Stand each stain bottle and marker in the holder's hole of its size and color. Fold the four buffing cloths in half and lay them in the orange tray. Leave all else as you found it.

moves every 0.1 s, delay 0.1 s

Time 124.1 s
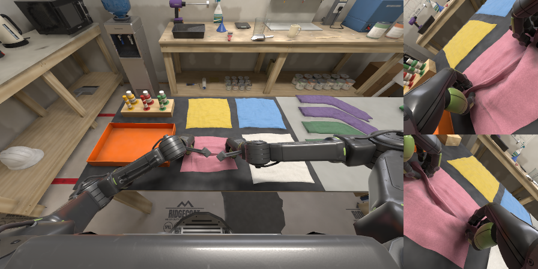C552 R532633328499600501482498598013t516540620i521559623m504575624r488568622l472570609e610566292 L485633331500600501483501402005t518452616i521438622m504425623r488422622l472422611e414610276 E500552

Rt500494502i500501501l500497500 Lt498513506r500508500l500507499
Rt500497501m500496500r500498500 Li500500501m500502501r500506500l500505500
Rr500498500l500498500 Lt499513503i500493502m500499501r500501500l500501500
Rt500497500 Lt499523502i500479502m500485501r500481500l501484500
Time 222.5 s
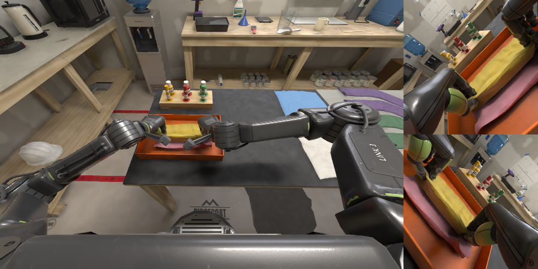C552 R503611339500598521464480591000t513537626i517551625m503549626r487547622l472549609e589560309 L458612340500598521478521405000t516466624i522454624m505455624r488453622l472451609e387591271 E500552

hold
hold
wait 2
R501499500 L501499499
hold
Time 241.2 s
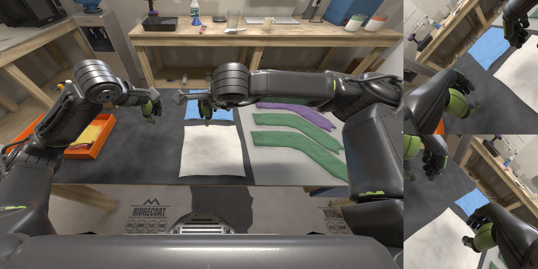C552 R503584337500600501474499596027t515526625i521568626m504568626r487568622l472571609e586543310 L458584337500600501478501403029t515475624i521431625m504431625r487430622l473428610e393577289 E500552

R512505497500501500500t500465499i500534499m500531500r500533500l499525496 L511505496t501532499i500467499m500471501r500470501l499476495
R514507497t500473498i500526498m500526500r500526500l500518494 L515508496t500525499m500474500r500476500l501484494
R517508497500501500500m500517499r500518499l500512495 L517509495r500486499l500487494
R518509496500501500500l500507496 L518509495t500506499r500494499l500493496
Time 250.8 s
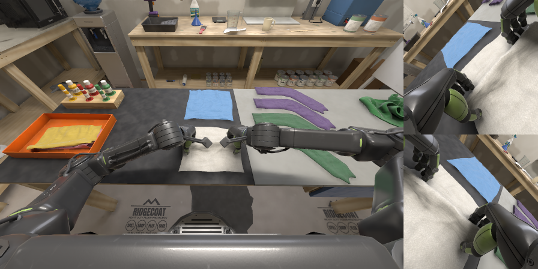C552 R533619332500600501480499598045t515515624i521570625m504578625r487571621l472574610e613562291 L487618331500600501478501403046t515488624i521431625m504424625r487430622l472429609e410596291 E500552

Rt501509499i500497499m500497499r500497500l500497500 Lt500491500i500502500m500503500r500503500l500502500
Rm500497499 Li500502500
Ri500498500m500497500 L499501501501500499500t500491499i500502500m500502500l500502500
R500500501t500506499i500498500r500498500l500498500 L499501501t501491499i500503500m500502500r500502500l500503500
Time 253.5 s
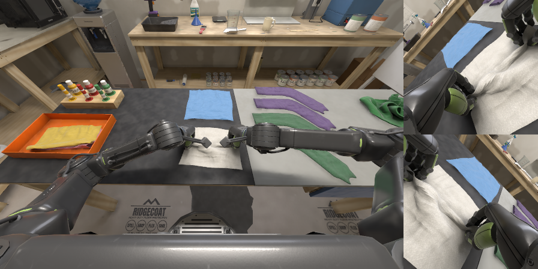C552 R533619332500600501480499598002t516541621i521555624m504560624r488557621l472559610e613562290 L487618331501600501478501403000t515460621i520447624m504443623r488446622l472444609e410596290 E500552

Ri499491497m500498500r500498500l500498500 L500498501t502489496i500510497m500503500l500503500
R499498499t501511496r500498500 L500498501499500500500r500502500
Ri499490497m500497499r500498500l500498500 L500499501t502488496i499510496r500502500l500502500
Ri499489496r500498500 L500499501i499511496m500503499l500502500
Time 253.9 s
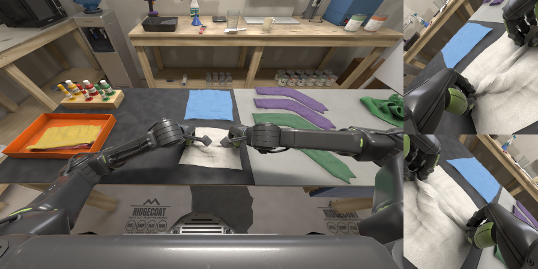C552 R533618332500600501480499598000t516541622i521555625m504558624r488555622l472556610e613562290 L487618332501600500478500403000t515460622i521447625m504445624r487449622l472447609e411596290 E500552

Rt502512495l500498500 Lr500502500
R500498499m500497499 Lt502487495
Rr500499500 Lt502486495i499512496l500501500
hold
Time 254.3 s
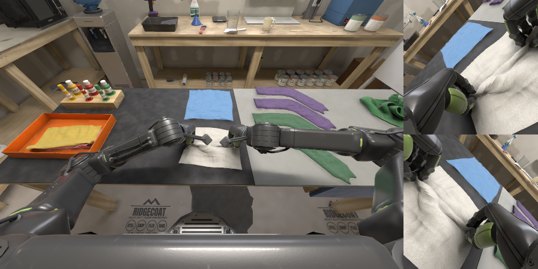C552 R533618332500600501480499598000t515541622i520555625m504557624r488553622l472554610e613562290 L487618332501600499478499403000t515460622i521447625m504446623r487451622l472449609e411596291 E500552

Ri500489496 Lm500503500r500501500
Lt502485494i500513495l500501500
Rt502513495 Li500512495
Rr500499500 L499498500499500500500t502492497i500505498m500498500r499495500l499495501
Lt501506501i499491500m500488501r500489500l499488501
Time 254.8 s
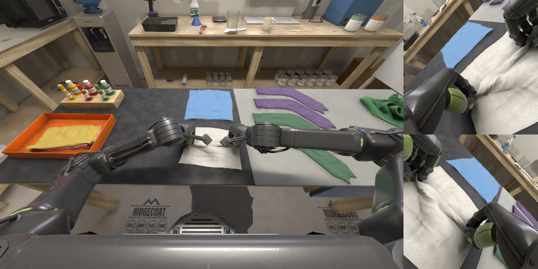C552 R533618332500600501480499598000t516541622i521555625m504557624r488552622l472554610e613562290 L487618332501600499478500403000t515461623i522448626m504447624r487452622l472450609e411596291 E500552

Ri499488496l500499500 L500498501t500516502i499487499m500483501r499479500l500480500
L500497501t500519502i500481500m500485501r500485500l501485500
L500497502t500513501i500486500r501491499l501492499e500495504
Rt502514495 L500497503499500500500t500505500i500493500r501495500l501494499
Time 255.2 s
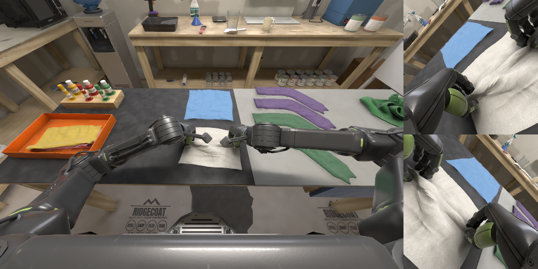C552 R533618332500600501480499598000t516541622i521554626m504557624r488551622l472553610e613562290 L487617333501600498478498403024t515473624i521436625m504432625r487434622l471432610e411596291 E500552

Rm500497500 L500498504
L501498503r500497500
Rt502515494i499488495r500499500l501499500 L501499503
Ri499487495m500497499 L501499503500500500500
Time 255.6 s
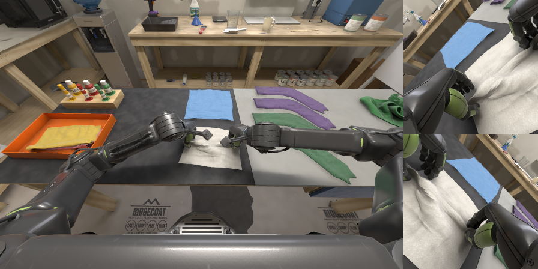C552 R533618332500600501480499598000t515541623i521554626m504556624r488551622l472553610e613562290 L487617334500600497478497403034t515478624i521429625m504429625r488429622l472426609e411594293 E500552

L501499503499500500500
Ri500487495r500499500 L500499503
hold
L500499500
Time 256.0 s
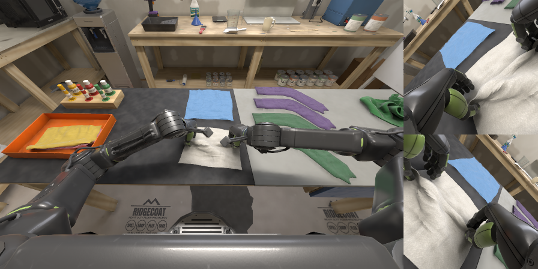C552 R533618332500600501480499598000t515541623i520554626m504555624r488550622l473552610e613562290 L488617336500600496478496403034t515478624i521429625m504429625r488429621l472426609e412594293 E500552

hold
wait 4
L499501499
L499502499
L499502499
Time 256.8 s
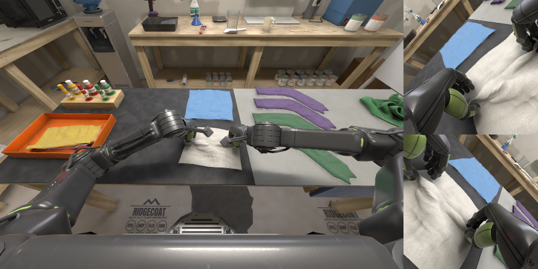C552 R533618332500600501480499598000t516540623i521554626m504555624r488550622l473552610e613562290 L488617336501600496478496403034t515478624i521429625m504429625r488429621l472426609e412594293 E500552

L500501499
L500501499
L500501499
hold
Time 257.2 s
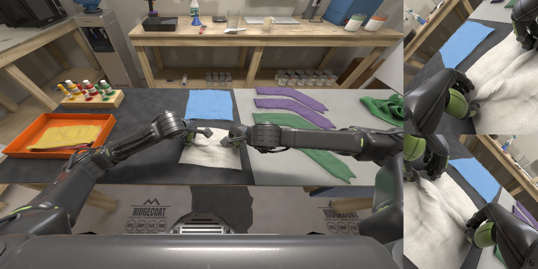C552 R533618332500600501480499598000t516540623i521554626m504555624r488550622l473552610e613562290 L488618336500600496478497403034t515478624i521429625m504429625r488429621l472426609e412594293 E500552

hold
Lt500489500i500510500m500510500r500510500l500511500
Lt500496500i500501500m500501500r500505500l500506500
Lt501492498i500504499m500502499r500505500l500505500
Lt501492498i500504499m500503499r500504500l500504500
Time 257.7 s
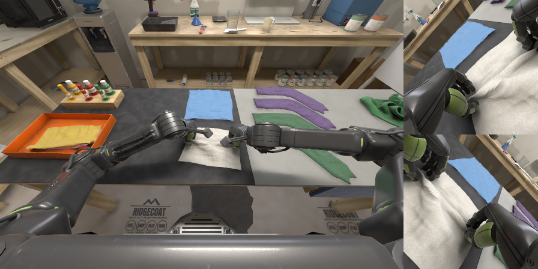C552 R533618332500600501480499598000t516540623i521554626m504555624r488550622l473552610e613562290 L488618337500600497478497403024t515472624i521434625m504433625r488435622l472433609e412594293 E500552

L499500498
L499500497
L499500497
L499500497t500498500m500502500r500501500
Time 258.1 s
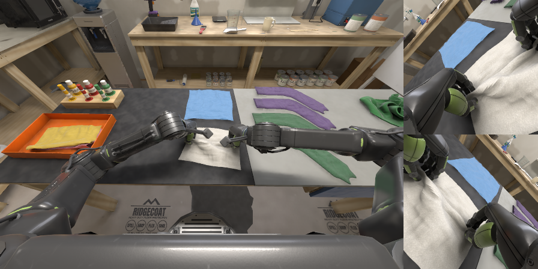C552 R533618332500600501480499598000t516540623i521554626m504555624r488550622l473552610e613562290 L488618336501600496478497403013t516464623i521437625m504436624r488439622l472437609e412594293 E500552

L499500496l500501500
L498500496i500502500r500502500
L498499496t500498500i500503500m500502500l500502500
L499500496i500504499r500502500
